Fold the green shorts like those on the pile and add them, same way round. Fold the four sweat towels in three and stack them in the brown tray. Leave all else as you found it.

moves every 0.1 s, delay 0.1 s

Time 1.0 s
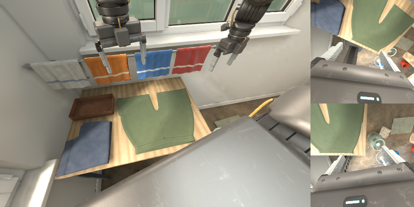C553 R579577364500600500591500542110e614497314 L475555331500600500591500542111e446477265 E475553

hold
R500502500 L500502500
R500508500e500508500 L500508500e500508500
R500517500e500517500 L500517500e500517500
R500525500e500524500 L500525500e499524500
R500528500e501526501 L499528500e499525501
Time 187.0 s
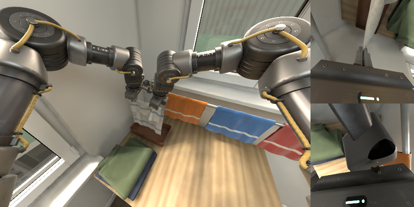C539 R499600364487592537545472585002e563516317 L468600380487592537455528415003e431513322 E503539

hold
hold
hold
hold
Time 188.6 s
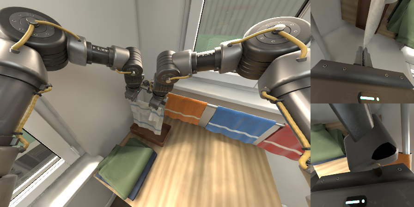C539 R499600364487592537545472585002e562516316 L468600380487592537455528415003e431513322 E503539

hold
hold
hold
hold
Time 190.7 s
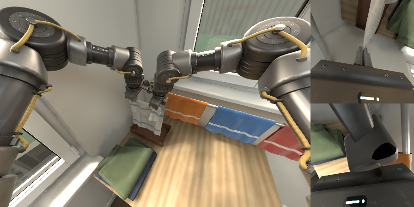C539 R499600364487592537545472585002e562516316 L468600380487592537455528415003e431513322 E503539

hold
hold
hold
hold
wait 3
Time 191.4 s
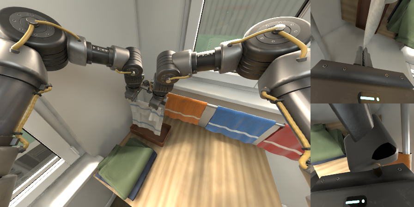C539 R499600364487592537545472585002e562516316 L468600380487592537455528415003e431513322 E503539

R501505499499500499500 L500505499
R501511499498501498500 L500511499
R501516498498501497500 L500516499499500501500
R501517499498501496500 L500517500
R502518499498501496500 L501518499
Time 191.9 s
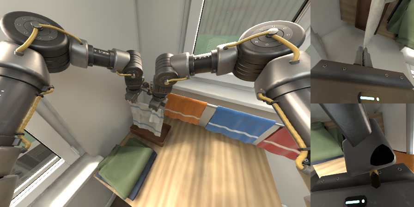C539 R499604363489593536545473585002e561518317 L467604380487592537455528415003e431515323 E503539

R502518499498501496500 L501518499
R501519498498501497500 L501518499
R501519499498501496500 L500519499
R502520500498501496500 L500520500
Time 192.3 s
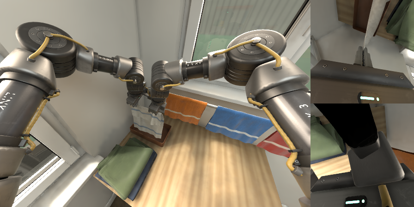C539 R500611363494594533545473585002e557522319 L468611380486592536455527415003e432519325 E503539

R502520502499501496500e487510502 L501521501501500500500
R503520504501501497500 L503520505502500499500
R504519507502500498500 L505519507503500498500e499520507
R505518510504500498500 L506517510504500498500e499521507
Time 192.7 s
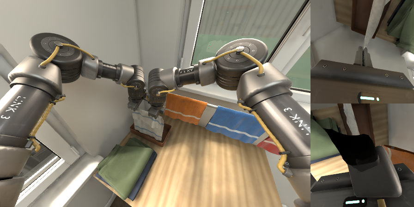C539 R501619364499595532545471585002e552527320 L468619380487592537455528415003e432525327 E503539

R507517512504500498500 L506517512505500498500e501519506
R507516513505500498500 L507516514505500498500e503517505
R508516514505500498500 L507516514505500497500e501520506
R508516514505500497500 L508516514504500497500e499524506
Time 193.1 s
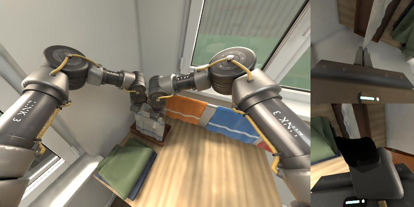C539 R503626368502593537544466583002e551532321 L471626385489590543456534417003e433532330 E503539

R508516515504500497500 L508516514505500497500
R507516514505500497500e499519504 L507517514505500498500
R507516514505500498500e503522505 L507515514505500498500
R508515513505500498500 L508515514505500498500
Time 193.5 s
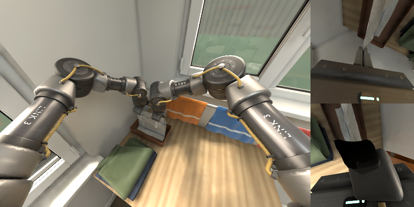C539 R506632374505590543542459581002e550537323 L474632391492587548457541419003e433541332 E503539

R508515514504500498500 L508515513505500497500
R507515513504500498500 L507516513505500497500
R506515513505500498500e500517502 L506515513504500497500
R506514512505500497500e503521502 L506514513504500498500
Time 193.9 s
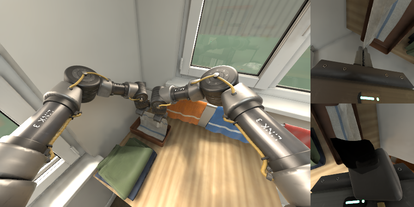C539 R509638379508588548541454578002e550544324 L477638396495584553459547422003e435547333 E503539

R507514512505500497500e501521502 L507514512504500498500
R507513512504500498500 L507513512505500498500
R506513512504500498500 L507512511504500498500e503518501
R505512511504500498500e502518501 L505512511504500498500e501521501
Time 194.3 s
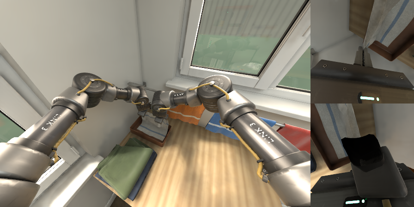C539 R512644384511584553539448576002e550552325 L479644401497582558460552424003e437553333 E503539

R505512510504500498500 L505512511504500498500e502520499
R507512510503500499500 L505512510504500498500
R506510510503500499500 L506509509
R504506506502500499500 L503506505502500499500
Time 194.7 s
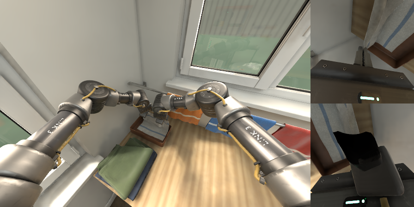C539 R514649388512581557538443573002e551558325 L482649405499579562462557427003e439561333 E503539

hold
hold
hold
hold
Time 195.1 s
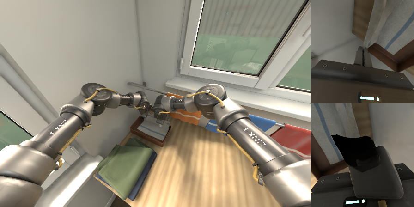C539 R515651390513580558538442572002e550560325 L482651407500578563462558428003e439563333 E503539

L501500500
hold
hold
hold
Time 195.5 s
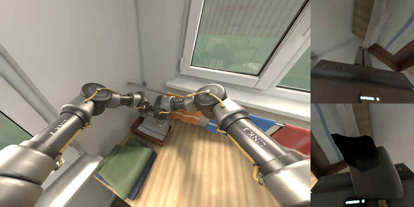C539 R515651390513580558538442572002e550560325 L482651407500578563462558428003e439563333 E503539

hold
hold
R500505499 L500505500499500501500
R499510499499500501500e503511500 L500510499498501501500
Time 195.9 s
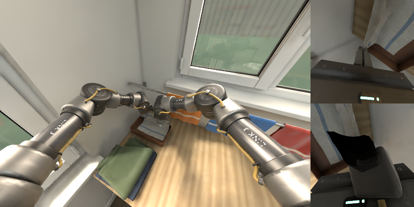C539 R515651390513580558538442572002e550560325 L482651407500578563462558428003e439563333 E503539

R499514498498500501500e505515500 L500514498497501501500
R499514498497500502500e505516500 L499514498497500501500
R498514497497500502500 L499513498497500501500
R498514495497500502500 L498513496497500501500
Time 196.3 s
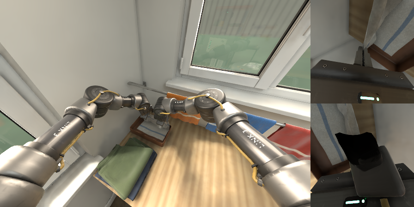C539 R514655389512582556539445574002e551564325 L482655406499580560461555426003e441565332 E503539

R497513493497500502500 L497513493496501502500
R496513491496500502500 L496514490495501502500
R495514490495500502500 L495514489495501502500
R494514489495500502500 L494513489495500501500
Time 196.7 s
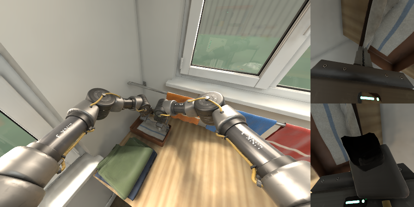C539 R513660386509585551540450576002e551568324 L481660404498583555459550424003e442568332 E503539

R494513489496500502500 L494513489495500501500
R493513488496500503500 L494512489495500501500
R494512487495500503500 L493513488495501502500
R494512487495500503500 L493513487495501502500
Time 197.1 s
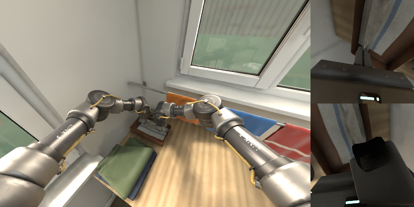C539 R511666382506588546542456579002e551571324 L479665399497587550458544421003e442570332 E503539

R494512487495500502500 L493513487495501502500
R494513488495500502500 L494512488494500502500
R494512488495500503500 L494511488494500502500
R494511489495500503500 L494511488494500502500
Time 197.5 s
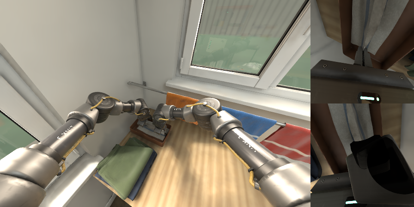C539 R508670377504592540543462582002e551574323 L476670395495590543456537418003e441572332 E503539

R494511488494500503500 L494511488495500502500e498509498
R494510489494500503500 L494511489495500502500
R494510489495500503500 L494510489494500502500
R494510489495500503500 L494510489494500502500
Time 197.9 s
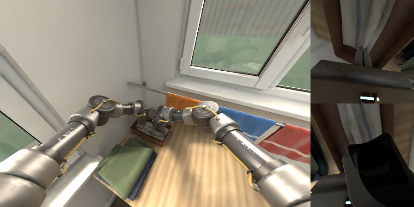C539 R506675373500594533545470584002e551577323 L474675390492593537455530416003e441576331 E503539

R495509490495500502500 L495508490495500501500
R496507491496500502500 L496507491496501501500
R497505494 L497505494497501501500
R498502497499500501500
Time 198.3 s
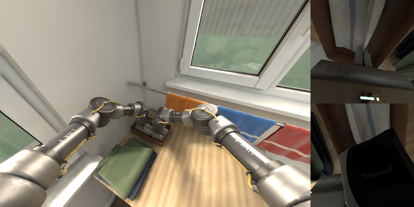C539 R504679369497596528545477586002e551580322 L472679386491595530454523414003e441578330 E503539

hold
hold
hold
R499503498498500500500 L499503498499499500500
R498506496497500501500 L497506497498499500500
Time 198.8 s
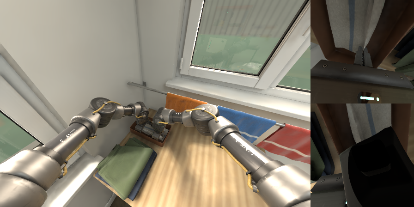C539 R504679369497596527546477586002e550580322 L472679386491595530454522414003e441578330 E503539

R498508495 L497507496
R499507496500500500512 L498506496499500501512
L499504497
R499501499500500500500
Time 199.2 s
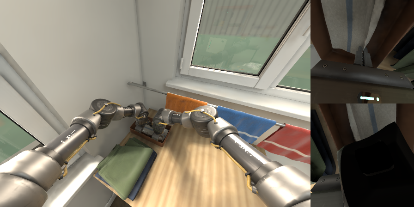C539 R503682368496597525546479586002e550582321 L471681385490595528455521413003e442580330 E503539

R500500500
R500500500500500500510 L500500501501500500509
hold
L500499500
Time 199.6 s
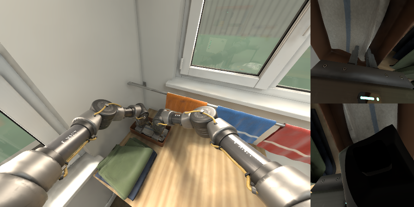C539 R503682367496597525546479586024e550583321 L471682385489595528454521413024e442580330 E503539

R500499500
R500497499 L500497500
R499492499e500491502 L500492499
R499486499500500500504 L500486499500500500504
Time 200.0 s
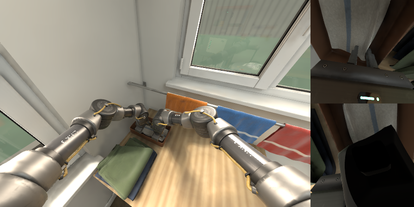C539 R503682367496597525546479586024e550582321 L471682385489595529454521414024e442580330 E503539

R499478499 L499478498
R499472497500500500510 L499472497500500499506
R499463497501500499500 L498463497501500499500
R498459495503500498506 L497459495503500498506
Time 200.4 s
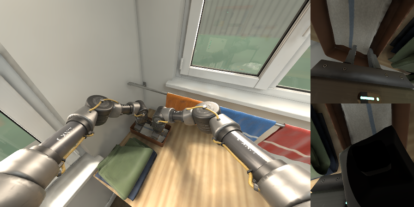C539 R502674367496597526546479586034e552577323 L470674384490595529454521414034e438574331 E503539

R496453493504500498500e505466505 L496453493504500498500e474463504
R495450491505500498500e503464504 L495450491504500497500
R495448491504500498500e501462503 L496448491504500498500
R497452492504500497500 L496451492504500498500
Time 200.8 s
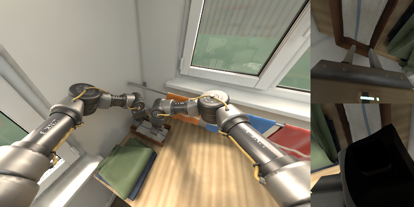C539 R501657364498595530545474585040e554565325 L469657382493594533455527415040e428561333 E503539

R498469495 L498469495
L499486499501500499500
R500499500 L500500500
hold
